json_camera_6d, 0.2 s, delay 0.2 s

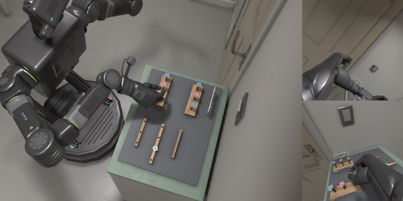R 36 -40 1222, 54 -15 83, 66 68 -30, 0, tips 15 38 124, 16 56 125, 6 44 75, -10 40 66, -22 39 60. L 19 -451 1236, 20 93 -31, -96 25 11, 96, tips 15 12 123, 21 -106 124, 4 -106 125, -13 -107 122, -28 -104 102. Base. Camera 1240, 1 -40 -92
{"right": {"position": [0.036, -0.040, 1.222], "rotation": [0.521, -0.713, -0.470, 0.664, 0.684, -0.302], "gripper": 0.000, "thumb": [0.015, 0.038, 0.124], "index": [0.016, 0.056, 0.125], "middle": [0.006, 0.044, 0.075], "ring": [-0.010, 0.040, 0.066], "little": [-0.022, 0.039, 0.060]}, "left": {"position": [0.019, -0.451, 1.236], "rotation": [-0.179, -0.275, -0.945, -0.963, 0.248, 0.110], "gripper": 0.096, "thumb": [0.015, 0.012, 0.123], "index": [0.021, -0.106, 0.124], "middle": [0.004, -0.106, 0.125], "ring": [-0.013, -0.107, 0.122], "little": [-0.028, -0.104, 0.102]}, "base": [0.000, 0.000, 0.000]}

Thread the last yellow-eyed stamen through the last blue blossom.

{"right": {"position": [0.032, -0.038, 1.231], "rotation": [0.481, -0.700, -0.527, 0.663, 0.684, -0.303], "gripper": 0.000, "thumb": [0.015, 0.038, 0.124], "index": [0.016, 0.055, 0.125], "middle": [0.006, 0.044, 0.074], "ring": [-0.011, 0.040, 0.066], "little": [-0.022, 0.039, 0.060]}, "left": {"position": [0.019, -0.451, 1.236], "rotation": [-0.179, -0.275, -0.945, -0.963, 0.248, 0.110], "gripper": 0.096, "thumb": [0.015, 0.012, 0.123], "index": [0.021, -0.106, 0.124], "middle": [0.004, -0.106, 0.125], "ring": [-0.013, -0.107, 0.122], "little": [-0.028, -0.104, 0.102]}, "base": [0.000, 0.000, 0.000]}
